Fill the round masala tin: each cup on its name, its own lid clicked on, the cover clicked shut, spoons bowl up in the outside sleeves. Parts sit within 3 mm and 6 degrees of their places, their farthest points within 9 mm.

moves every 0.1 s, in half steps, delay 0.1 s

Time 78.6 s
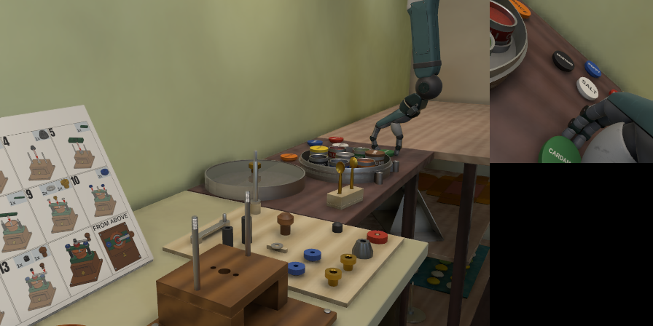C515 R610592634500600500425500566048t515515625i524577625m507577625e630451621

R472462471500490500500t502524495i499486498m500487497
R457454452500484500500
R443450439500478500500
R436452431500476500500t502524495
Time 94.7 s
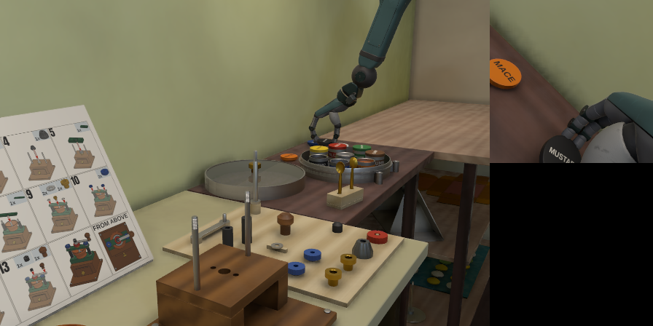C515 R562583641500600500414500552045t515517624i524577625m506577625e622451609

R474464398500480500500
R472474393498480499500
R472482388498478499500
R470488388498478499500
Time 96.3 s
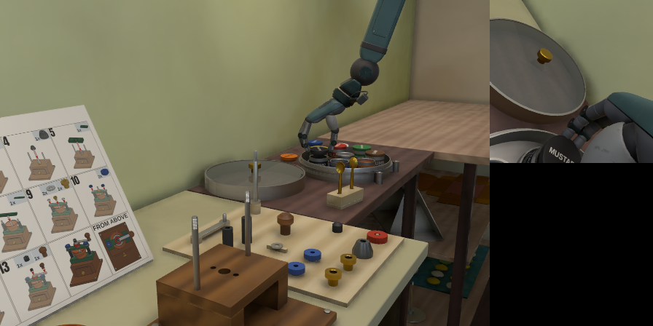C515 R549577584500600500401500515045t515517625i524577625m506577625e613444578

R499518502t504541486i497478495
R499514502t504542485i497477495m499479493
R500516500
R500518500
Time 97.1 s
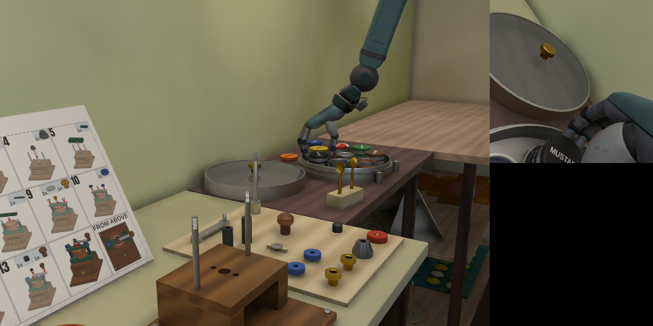C515 R549581584499600500401499515044t515517624i523576625m505576625e612448579

R502510501
R502498501
R502492501
R502486501
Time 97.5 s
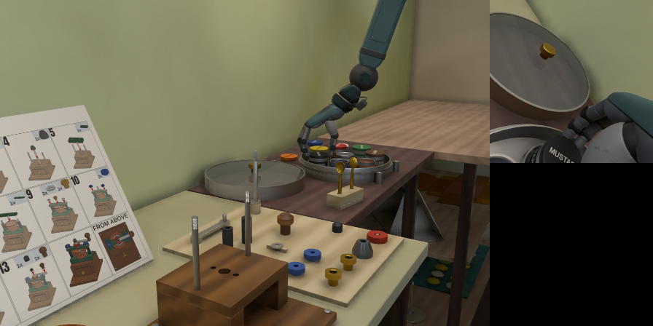C515 R549581584500600500401500515044t516517624i523576626m505576625e612448579

hold
hold
hold
hold
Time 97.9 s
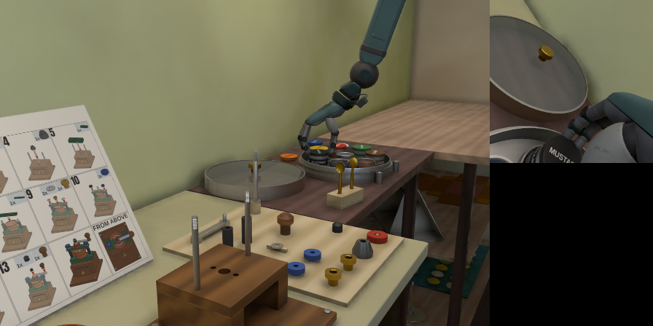C515 R549579584500600500401500515044t516517624i523576626m505576625e612446579

R499498502
R499502502t501522495i499488498m500489497
R500510500t500501500i500499500m500499500
R500514500t500498500i500502500m500502500
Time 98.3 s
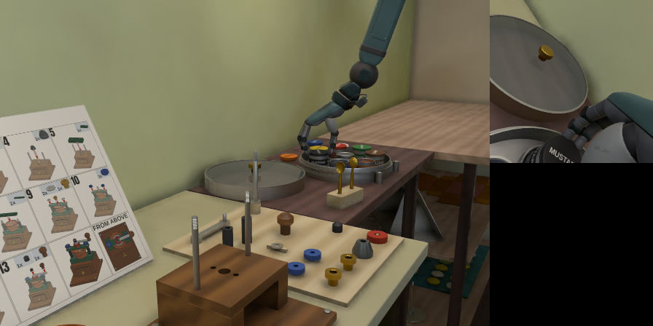C515 R549580584500600500401500515045t515516624i523577626m505576625e612446579

Rt500496500i500505500m500504500
Rt500491500i500510500m500510500
Ri500508500m501509500
R498494504t500496500i500503500m501504500
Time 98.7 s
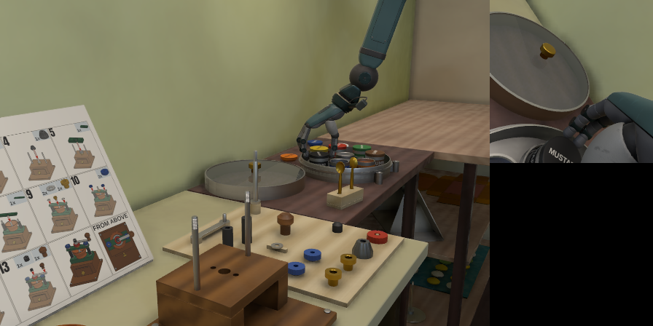C515 R549581584500600500401500515059t515509624i524584626m505583625e612448579

R497480510500502500500t500501500
R488470530500506500500
R475470555500510500500t500502500
R466480579500514500500
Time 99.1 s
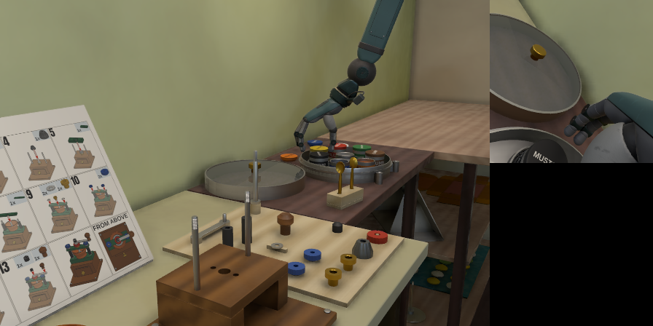C515 R547577588500600500401500517062t515508624i524585626m506585625e613445580

R458490595500516500500
R454500602500516500500
R456510603500514500500
R461524594502512501500
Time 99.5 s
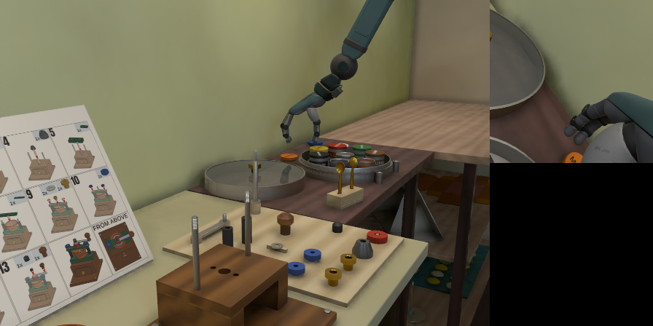C515 R538576607500600500404501528061t515509624i524585626m506585625e614449588

R468542580502510501500
R478550558502508501500
R489546532
R496530513
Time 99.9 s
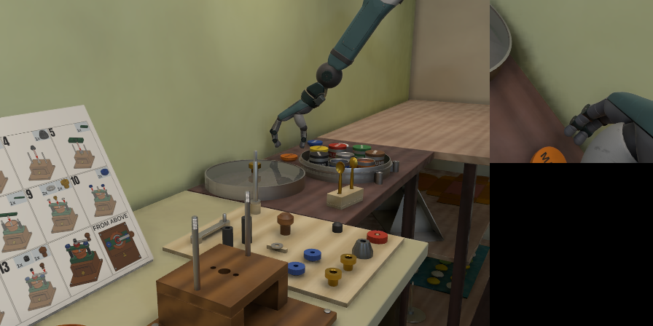C515 R531584621501600500406501534061t515509624i524585626m506585625e613462595

R499514502
hold
hold
hold
R502512501
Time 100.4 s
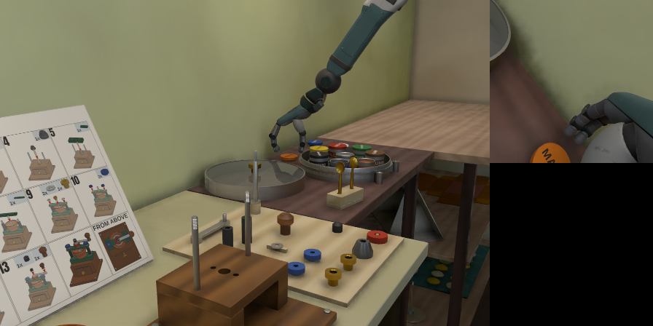C515 R531587622500600500406500534061t515509624i524585626m506585625e612466596

R503522499
R503526499
R500520500
hold
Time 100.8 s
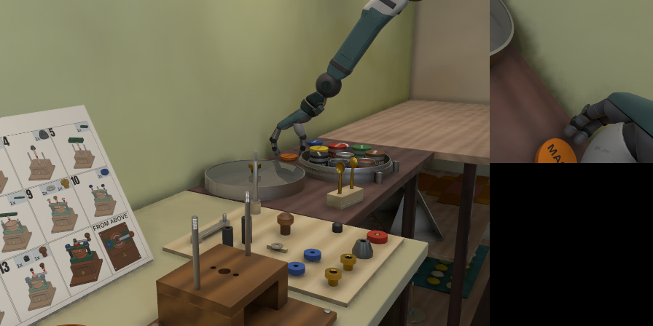C515 R531590622500600500406500534061t515509624i524585626m506585625e612469596

R500504500
R500500500
hold
R500500500t500505500i500496500m501495500
R500500500
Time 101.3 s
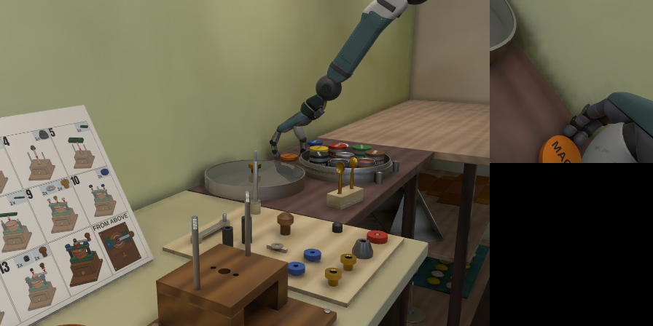C515 R531592622500600500406500534061t515509624i524585626m506585625e612471596

R500502500i500496500m500495500
Rt500504500i500495500m500495500
Rt500504500i500495500m500495500
Ri500495500m500495500
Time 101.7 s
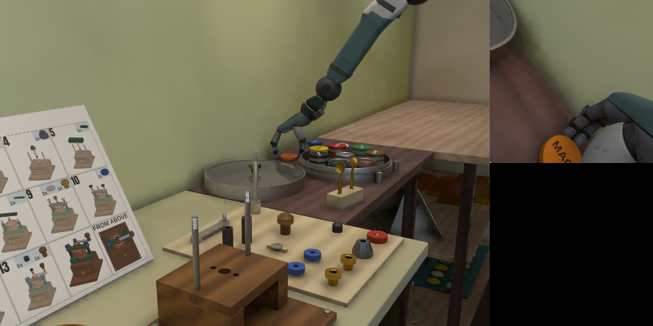C515 R531592622500600500406500534051t515513624i524580626m506579625e612471596

Ri500498500m500498500
Rt500513499i500495499m500495499
R500498500t501522496i499491498m500491497
R501486498t502525495i499489498m499489497
